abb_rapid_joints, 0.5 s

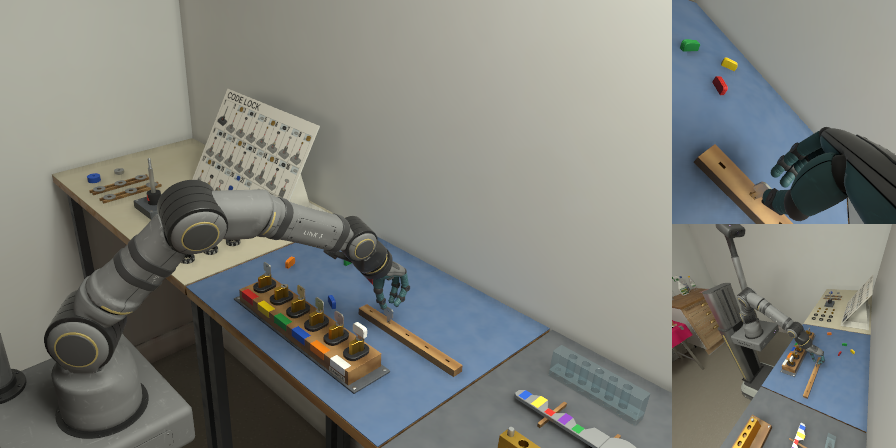R joints 40 37 29 86 -11 25 -13, 602 -134 66, 0 0 -100, 100 -1 0, 13, tips 13 26 104, 18 52 106, 3 52 105. Torso joints 513. Base. Camera -201 -900 823, 58 67 -47, 76 -65 1
MoveAbsJ [39.5,37.1,28.7,86.4,-10.6,24.6,-12.8], vmax, fine, tool0;
g_MoveTo 13.5;
Set_thumb [12.9,26.1,104.3];
Set_index [18.2,52.3,105.9];
Set_middle [3.1,52.1,105.3];
Set_torso [512.6];
Set_base [0.0,0.0,0.0];

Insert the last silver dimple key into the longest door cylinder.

MoveAbsJ [39.1,38.9,28.0,87.2,-11.1,22.1,-12.9], vmax, fine, tool0;
g_MoveTo 13.9;
Set_thumb [13.0,25.9,104.4];
Set_index [18.1,52.4,105.9];
Set_base [0.1,0.0,0.0];
